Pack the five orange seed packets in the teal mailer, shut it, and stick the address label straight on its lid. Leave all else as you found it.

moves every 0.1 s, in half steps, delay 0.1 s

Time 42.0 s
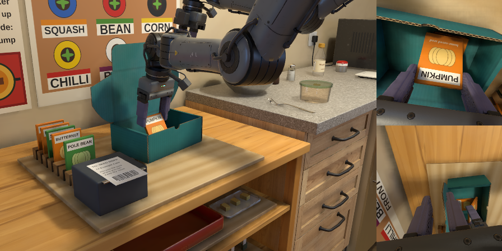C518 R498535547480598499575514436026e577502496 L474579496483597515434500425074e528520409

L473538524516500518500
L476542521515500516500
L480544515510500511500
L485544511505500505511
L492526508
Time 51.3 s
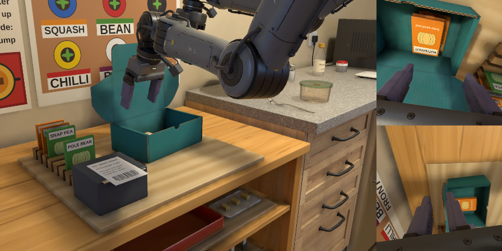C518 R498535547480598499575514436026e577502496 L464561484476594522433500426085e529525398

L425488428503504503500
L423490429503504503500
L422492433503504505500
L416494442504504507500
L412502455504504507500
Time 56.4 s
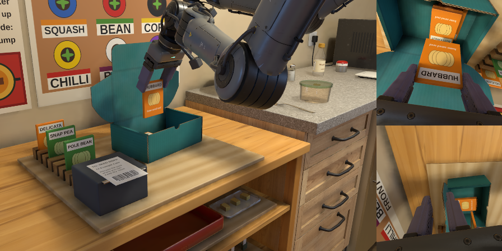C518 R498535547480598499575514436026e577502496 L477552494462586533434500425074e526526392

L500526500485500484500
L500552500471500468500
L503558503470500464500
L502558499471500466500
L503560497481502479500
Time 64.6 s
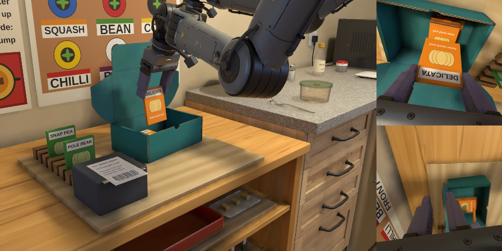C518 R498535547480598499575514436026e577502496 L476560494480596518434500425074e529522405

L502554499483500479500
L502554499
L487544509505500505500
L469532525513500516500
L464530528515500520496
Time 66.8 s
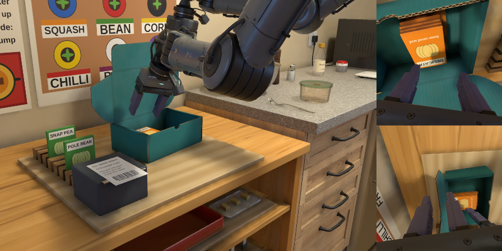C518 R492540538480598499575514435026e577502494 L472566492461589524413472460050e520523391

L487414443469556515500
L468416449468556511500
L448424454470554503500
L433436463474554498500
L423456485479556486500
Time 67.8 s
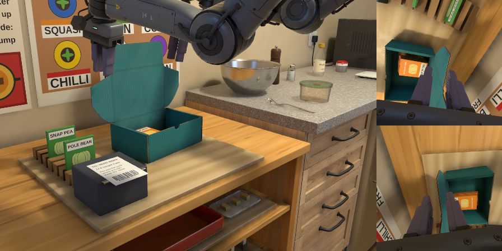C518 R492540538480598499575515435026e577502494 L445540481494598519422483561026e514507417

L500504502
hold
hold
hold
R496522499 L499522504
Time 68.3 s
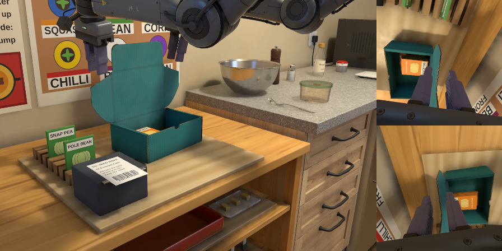C518 R492540538480598499575514435026e577502494 L443540483499598520426486565026e510503419

R492544500 L500542508
R492552500 L502550509e497508487
R492544500500504500483 L502546509500496500483e501510488
R504528491498522501500 L511528497502476499500
R516510479495542505500 L522510485505456495500
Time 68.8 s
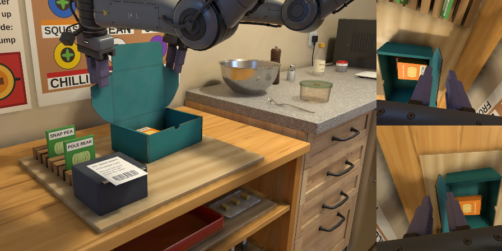C518 R490550538481598499574514434026e578502497 L443550485498598519425486564026e509504416

R523506473495552505500 L530506481505448495500
R521504474495554505500 L527506482505448495500
R516504477495554505500 L526504488505448495500
R512504478495552505500 L525504492505448495500
R505504479495552505500 L523504498505448495500
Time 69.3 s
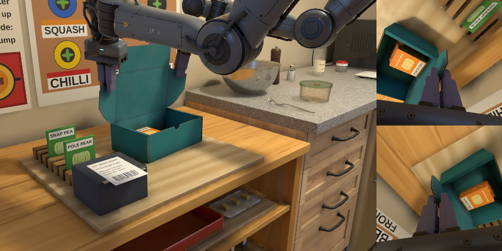C518 R495552532477597504535513407009e585513488 L450552480493597522403487522009e521515411

R503504478493554504500 L520504501506446493500
R499502481492554506500 L518502502506446493500
R497502481494552507497 L517502504505448495497
R497502481495552505500 L519502507505448495500
R496502483495552505500 L518502509505446495500
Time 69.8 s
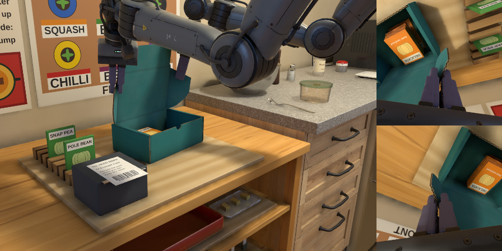C518 R495552526476596512480507402008e591518485 L456552480485596522406493467009e526521405

R494502482495552505500 L518502511505448495500
R494502484494554507500 L515502508507448498500
R494504482498554510500 L516504508511446499500
R497508481502550515500 L519508505516450504500
R509518480513530524500 L522518493523470516500
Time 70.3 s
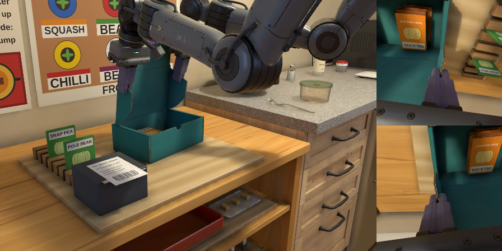C518 R494553521476595521434500425003e593519487 L460553483476595521434500425003e527523400

R522528477525508531500 L528528480528490528500
R527536474531498534500 L529536474529500534500
R524538477530498536500 L526538478530502536500
R520542478532496535500 L521540481530504536500
R519546482533494533500 L519542482530504536500
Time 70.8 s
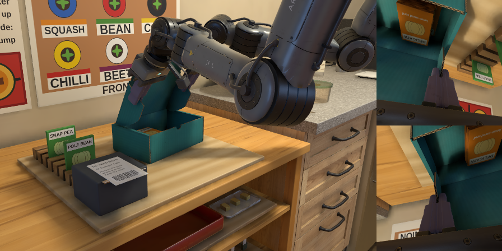C518 R499559516454578542428495431003e613525493 L467559478452578539441504420003e534530378

R516546485535492532500 L514544485528506538500
R515546489536492530500 L512544486525508539500
R510540494533494525500 L509538490522506536500
R507534496526496521511 L506532493518504527511
R502518499514498512500 L503518497511502515500
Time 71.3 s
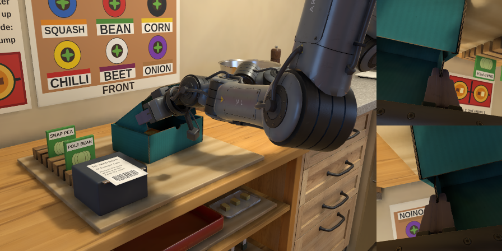C518 R504571512433545559433497426003e621526496 L471571474432545558436502423003e540531361

R500508498
hold
R500502500500500498500
hold
hold
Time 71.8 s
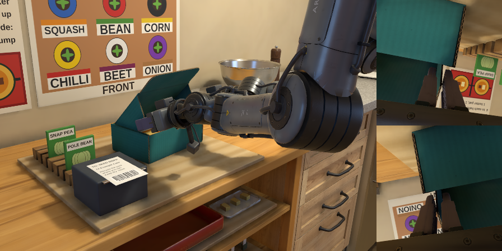C518 R504573512430537561434498425014e621527494 L471573474430537561435502424014e541532360

hold
R521488483 L519488482498502500500
R541478469498498500540 L541476467496504501516
R549488479484494498540 L558466475488510505500
R544494507467490500540 L561454503479516509500
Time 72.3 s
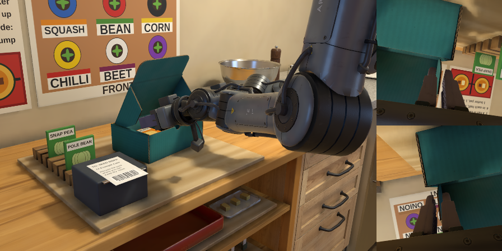C518 R510571507429539559435497424014e629527496 L477570469431539561433499426014e544531353

R533498531456488503540 L560444525472522512500
R528504538450486502540e581454580 L563444535468526513500
R527508540446484501540e569446579 L561442538466528514500
R526506544447484499540e554450563 L558442541466528512500
R515512545449484489500e518458552 L550442537464530514500
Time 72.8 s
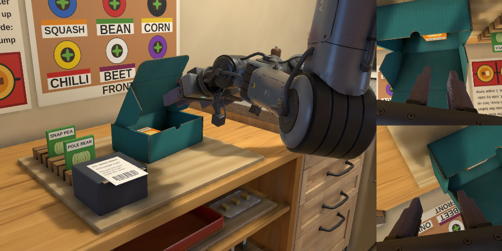C518 R519571516424558528444463426075e649516515 L495554477441549564420472447030e542531357

R499516551454484476500e471464548 L543440534459532514500
R478516554470488464500e419472544 L525440531457534514500
R456518551492490451500 L508446525455538514500
R457512532504492458500 L483452512453538513500
R478502513 L460454504453538513500
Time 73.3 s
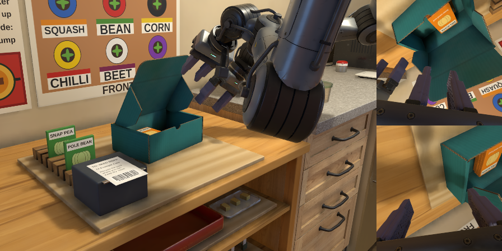C518 R514575529443582504440462430094e627509524 L502538485454567558415448492030e526528375

R500504502501500494500 L447462499452538511500
L435466494452536511500
R498498501 L426464492454536511500e470480554
L424464489454538511500e464472555
L448474493465528508500e474476539
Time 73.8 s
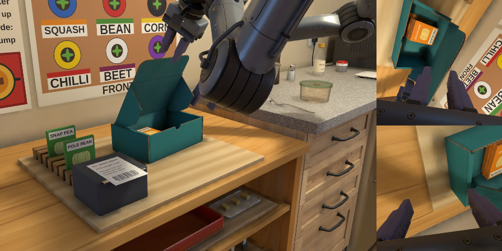C518 R513576530447585505438466429094e625509524 L485528484463585538428448546030e516522389

L478488497
L497498497498502501500
hold
hold
R497506497 L497516503
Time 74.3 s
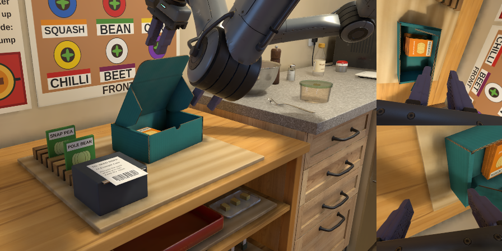C518 R513576530447585505438466429094e625509524 L480525483464588532434452558030e515521391

R492516490500498500500 L492538508503498503500
R491522487 L489550510503498505500
R492520490 L487552509503500505477
R495516497 L490536508503500503500
R499514496 L497516503
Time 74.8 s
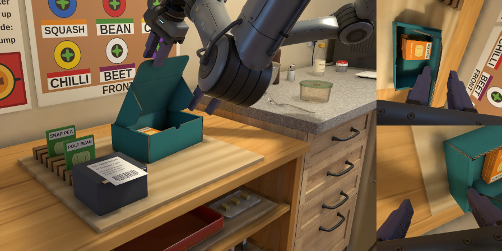C518 R511580528447585504439466429094e623510522 L478536485461586533435449556030e522524389

R499510498 L500506498511500513500
L504506493527500534500
L511512488536500544500e483506403
L511516488540500545500e487500412
L511520488540500545500e500500428
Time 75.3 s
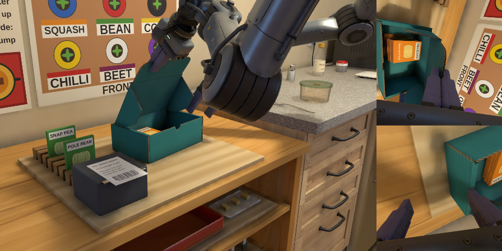C518 R511581528447585504439465429094e623510522 L479538484445569547448427545006e520526376

L511522490540500547500
L508524492542500548500
L504526493542500548500
L503526497540500547500
L500526498540498547540
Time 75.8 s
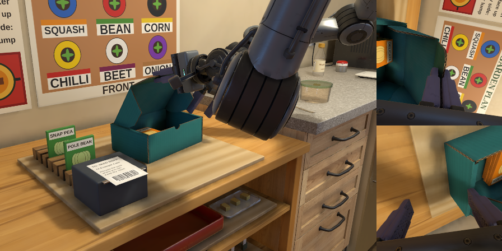C518 R510581527447585504439465429094e623510522 L482543481426518564486402511007e524527363

L500512500519500523540
L500492502485500484540
L498484501476500471540
L500492500487500486540
L502502499497500497540
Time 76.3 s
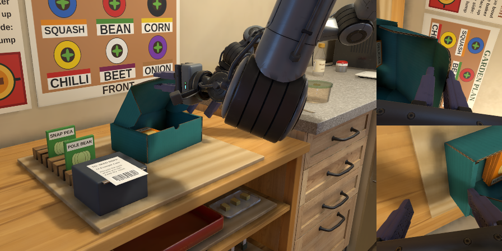C518 R510581527447585504439465429094e623510522 L482545481424508565494400505027e526528363

L500500500500500500540
L500500500500500500540
L500500500500500500528
hold
hold
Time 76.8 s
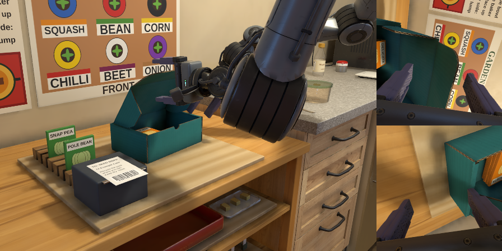C518 R510581527447585504439465429094e623510522 L482545481425510565493400507094e525528363

L523494483502500490500e502500484
L543486470505498479500e509500471
L533484484508496461500
L512480511509496447500
L506476526509496440500
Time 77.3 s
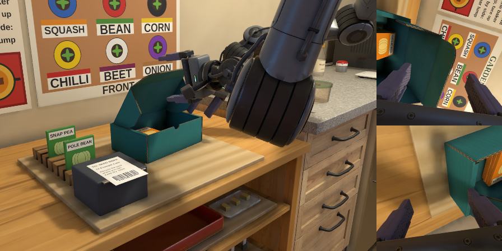C518 R510581527447585504439465429094e623510522 L488542478427524564470405502094e527528360

L513474532507496438500
L527470542502498436500
L541466551495498437500
L547462557484500442500
L545460557472502454500
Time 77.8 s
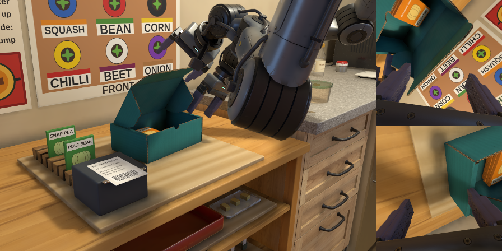C518 R510581527447585504439465429094e623510522 L495533490450561562422438499094e530529378

L506468534464502487500e397446588
L463486507460500519500e366426542
L451510498472498520500e425454518
L469528509490500508500e499498510
L487538509
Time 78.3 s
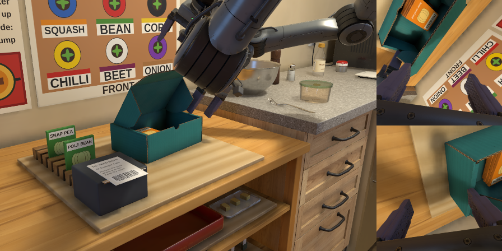C518 R510581527447585504439465429094e623510522 L492528496452576543420442514094e510518391

L491538504
L498546501
L499556498
L496558501
L493558504
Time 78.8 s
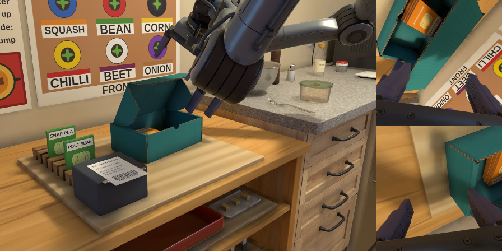C518 R510581528447585504439465429094e623511522 L491540497453577542420442515094e517522390

L487556509499500498500
L485554511493500494500
L487556509484500483500
L488556507474498473500
L490558506469498467500
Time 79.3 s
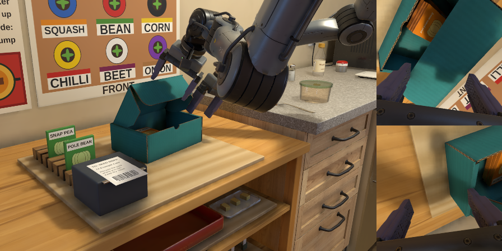C518 R510581528447585504439465429094e623511522 L488555500459583537416449519094e528526393

L493552504471500468500
L498532501483500479500
L500510500
hold
hold
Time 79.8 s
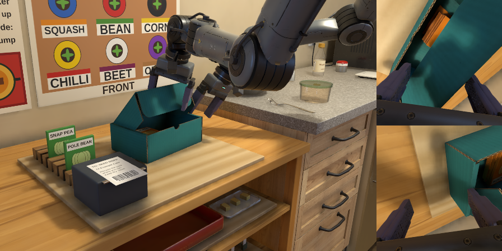C518 R510581528447585504439465429094e623511522 L487566501479596519407474526094e533522408

L506522493495500495500
L512540486490504491500
L512544478491516496500
L509540471491528502500
R500504498500500498500 L505538470493532504500
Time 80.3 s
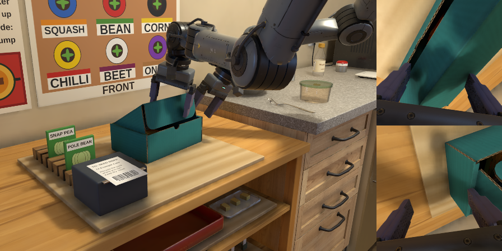C518 R510581528447585504439465429094e623511522 L489571499483597515408478533094e535523408

L502534474495532505500
L501532478495526503500
L502528482496516501500
L501518488498508500500
hold
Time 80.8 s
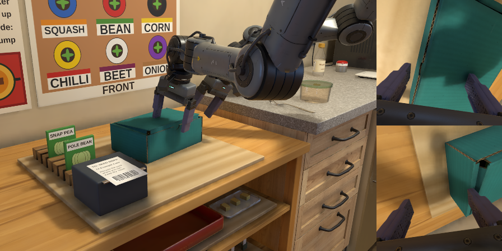C518 R510581528447585504439465429094e623511522 L490579493483597515421477557094e536526402

L501504496
hold
R502500499 L501498494498498500460
R505482503 L502470476503500505460
R505462505502498499460 L501438457508502510460
R491458502510482494460 L499432438513502516500
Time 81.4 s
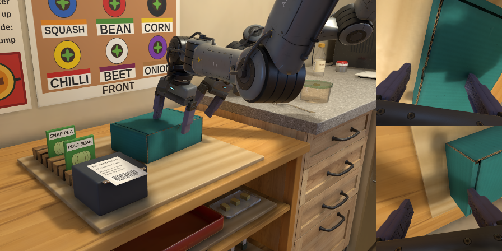C518 R511579528447585504439466429094e624510523 L490576489480597517423474558092e536528394

R478466499517462490460 L500438426516502518460
R468474490519450488500 L505444417515504520460
R466480487521446489500e436460515 L505444417515504520469
R466480489523444489460 L504444419517504521500
R465480491525442492460 L504444419517504521500
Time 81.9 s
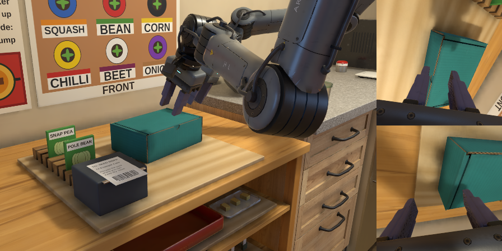C518 R505571526454589500467482408071e612502526 L490560470466589530430455555027e535531369

R464482489526442496460 L503448414517506523500
R463480491525444498460 L501452414519506523500e464446365
R462480488525444500460 L500460411519504523500e454424365
R463480491526444502460 L498474409521504524500e449400367
R461480490526444504470 L489492406522504526500e467394378
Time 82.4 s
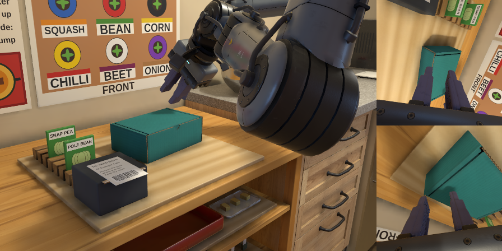C518 R495565524458591497521507402030e598492527 L491547446450573546444432548024e525518333

R465482491524448504500 L486510408522506526500e487400396
R481490495516468504500 L482530417523506524500e497416423
L478548424523504524500e504442452
R500498500500500500500 L477560434521504522500
L478568441519504521500
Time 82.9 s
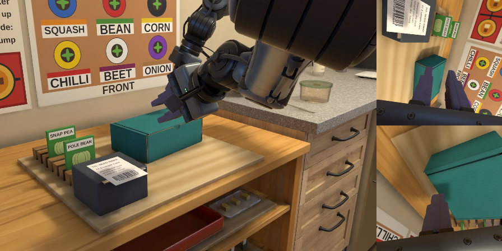C518 R488562522456590497553524419000e592487527 L486553420437546563467411532024e521492307

L477572445518504519500
L479574445518504519500
L475572444520504519500
L478566447518504517500
L487540468510502511500
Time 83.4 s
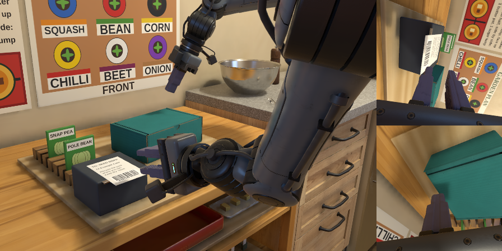C518 R488562522456590497553523418000e592487527 L479573404434521572485402515024e530501309

L496514491
hold
L500500500
L500500502
L488502514
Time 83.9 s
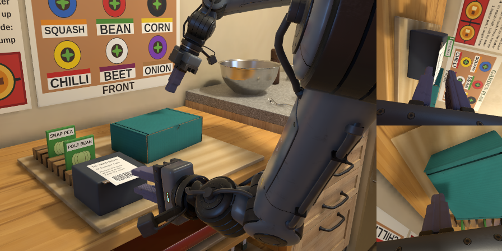C518 R488562522456590497553523418000e592487527 L478577402434517573488401513024e531502310

L477506525
R500500502 L472506530
L475506527
L483502516
hold
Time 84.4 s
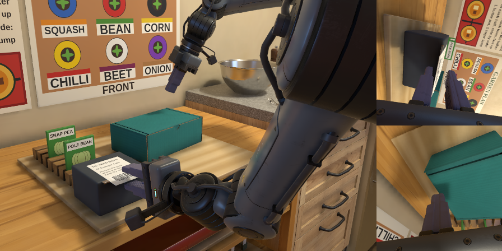C518 R488562522456590497553523418000e592487527 L472578408434517573488401513024e530506313

hold
L500500500500500500476
L500500500
hold
hold
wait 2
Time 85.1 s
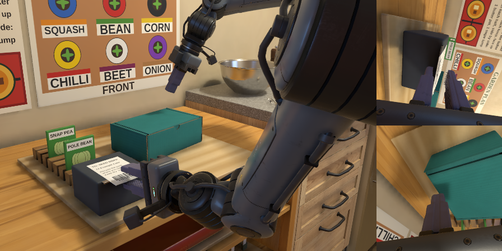C518 R488562522456590497553523418000e592487527 L472578408434517573488402513016e530506314

hold
hold
L500496500
L502474499
L502450499
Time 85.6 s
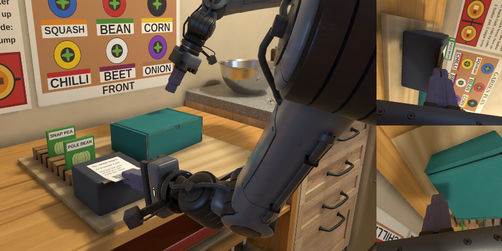C518 R488562522456590497553523418000e592487527 L472578408434517573488401513000e530506314

L505440497
L504440507
R500500500 L508454535
L511470563500498500500
L512482582500496500500
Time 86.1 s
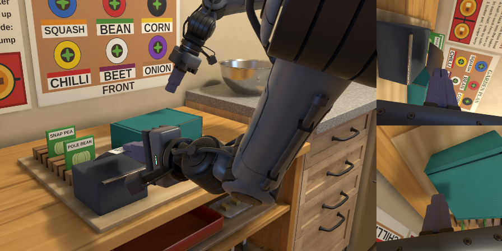C518 R488562522456590497553523418000e592487527 L474563411434518573488402513000e525498309

L514488590500496500500
L517494595e515560555
L517498597500498500500e515560564
L517498597500496500500e519562571
L516498599500496500500
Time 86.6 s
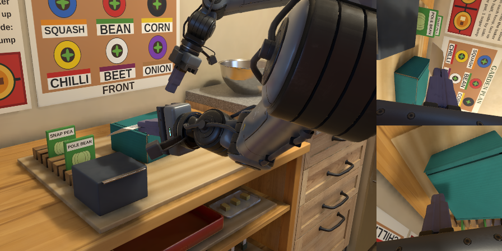C518 R488562522456590497553523418000e592487527 L478560439431517570488402513000e531516326

L516500599500496500500
L516498599500496500500
L519500598
L517498597500498500500
L516498599500496500500
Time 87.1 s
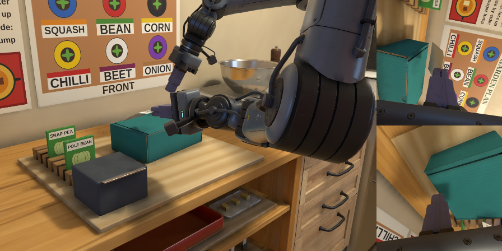C518 R488562522456590497553523418000e592487527 L483560467429517568488401512000e537529350

L516500599500496500500
L517500597500496500500
L516498591
L511498556
L502500517
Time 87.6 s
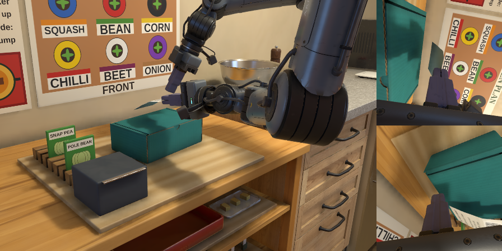C518 R488562522456590497553523418000e592487527 L487560491426517566488401511000e542533373

hold
L500500498
R499502498 L500502498
R485508484 L501518496
R472516470 L500534494
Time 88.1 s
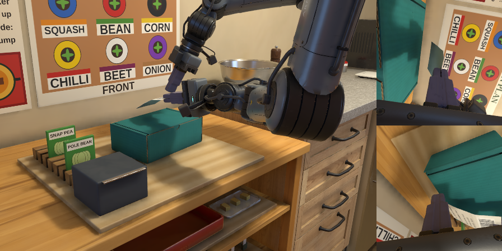C518 R487562521456590497553523418000e590487526 L487560493426517566488401511000e543533375

R468520465 L500534494
R468520465 L501528496499500498500
R470518466 L502524499496500493500
R470518466 L500522498490500489500
R471518468 L500520498484500483500
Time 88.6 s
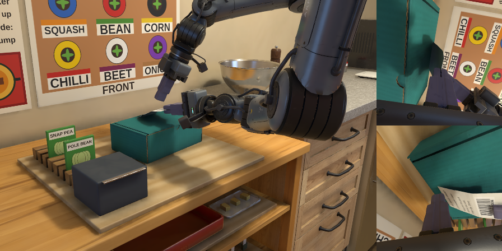C518 R479567513456590497553523418000e583489518 L487568492427520565485402513000e544533376

R472518470 L500518498481500479500
R477522476 L502516499479500476500
R482526481 L503514497479500476511
R490530489 L502508499487500484500
R497528495
